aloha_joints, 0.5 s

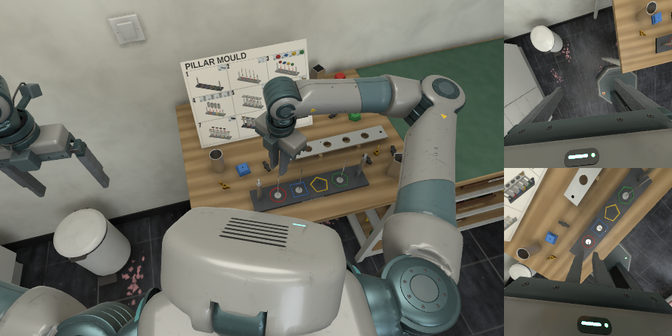R joints 90 33 -79 124 -85 99 -35, 475 -113 174, 1 0 -100, -80 -59 -1, 22. L joints 112 68 -76 127 -61 111 -115, 402 359 330, 0 0 -100, 0 -100 0, 128. Torso joints 710. Base. Camera 3 -10 897, 55 -3 -83, -13 -99 -5
[1.953, 1.189, -1.329, 2.213, -1.073, 1.944, -2.003, 1.00, 1.568, 0.582, -1.386, 2.171, -1.477, 1.719, -0.612, 0.17, 0.710, 0.000, 0.000, 0.000]

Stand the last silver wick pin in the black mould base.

[1.955, 1.185, -1.329, 2.214, -1.071, 1.944, -1.998, 1.00, 1.573, 0.585, -1.382, 2.170, -1.469, 1.723, -0.614, 0.17, 0.710, -0.001, -0.004, 0.006]
